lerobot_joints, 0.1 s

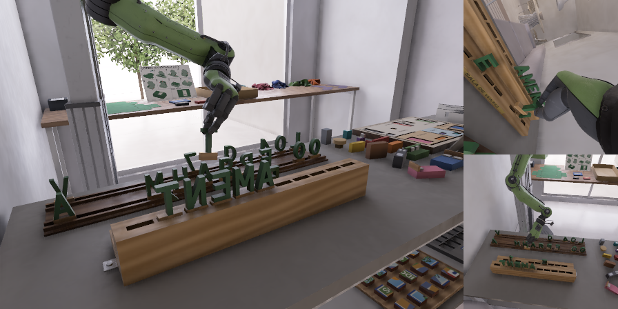R joints -20 55 81 -87 75, 199 -664 177, -55 -29 -78, 21 -95 21, 1, tips 15 36 125, 16 60 125, 6 44 72, -10 40 64. Torso joints 885. Base. Camera 49 -1249 321, 30 90 -32, 94 -33 -3
{"j1.pos": -20.4, "j2.pos": 54.5, "j3.pos": 80.6, "j4.pos": -87.5, "j5.pos": 75.5, "grip.pos": 1, "thumb_x.pos": 14.7, "thumb_y.pos": 35.8, "thumb_z.pos": 124.6, "index_x.pos": 15.6, "index_y.pos": 59.9, "index_z.pos": 125.4, "middle_x.pos": 6.3, "middle_y.pos": 43.9, "middle_z.pos": 72.3, "ring_x.pos": -10.0, "ring_y.pos": 40.2, "ring_z.pos": 64.0, "t1.pos": 885.3, "forward.pos": 0.0, "left.pos": 0.0, "turn_left.pos": 0.0}

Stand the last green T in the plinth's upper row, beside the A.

{"j1.pos": -9.1, "j2.pos": 53.9, "j3.pos": 68.9, "j4.pos": -83.3, "j5.pos": 67.5, "grip.pos": 0, "thumb_x.pos": 14.8, "thumb_y.pos": 38.2, "thumb_z.pos": 123.9, "index_x.pos": 15.5, "index_y.pos": 57.9, "index_z.pos": 124.8, "middle_x.pos": 6.2, "middle_y.pos": 43.7, "middle_z.pos": 72.0, "ring_x.pos": -10.0, "ring_y.pos": 40.2, "ring_z.pos": 63.9, "t1.pos": 885.4, "forward.pos": 0.0, "left.pos": 0.0, "turn_left.pos": 0.0}
